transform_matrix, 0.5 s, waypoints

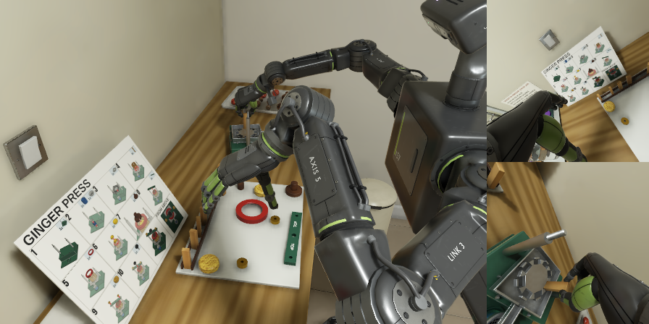R 519 -552 136, 5 -43 -90, 99 15 -2, 6, tips 15 32 124, 16 60 125, 7 45 63, -10 43 56, -22 42 51. L 449 195 307, 0 0 -100, -100 0 0, 96, tips 15 12 123, 21 -106 124, 4 -106 125, -13 -107 122, -28 -104 102. Base. Camera 385 726 736, 9 -84 -54, -99 -11 -1
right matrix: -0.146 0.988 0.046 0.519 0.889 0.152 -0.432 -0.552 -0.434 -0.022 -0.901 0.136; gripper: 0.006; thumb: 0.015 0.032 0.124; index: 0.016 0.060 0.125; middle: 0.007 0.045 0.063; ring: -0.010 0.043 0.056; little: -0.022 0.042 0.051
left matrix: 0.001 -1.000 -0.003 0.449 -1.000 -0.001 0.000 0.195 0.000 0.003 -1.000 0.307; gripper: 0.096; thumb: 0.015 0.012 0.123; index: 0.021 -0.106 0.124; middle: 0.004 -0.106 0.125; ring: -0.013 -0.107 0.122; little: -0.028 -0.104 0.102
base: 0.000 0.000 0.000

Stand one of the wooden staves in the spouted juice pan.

right matrix: -0.146 0.988 0.046 0.519 0.889 0.152 -0.432 -0.551 -0.434 -0.023 -0.901 0.128; gripper: 0.000; thumb: 0.016 0.046 0.119; index: 0.017 0.047 0.121; little: -0.021 0.042 0.051
left matrix: 0.001 -1.000 -0.002 0.449 -1.000 -0.001 -0.001 0.195 0.001 0.002 -1.000 0.307
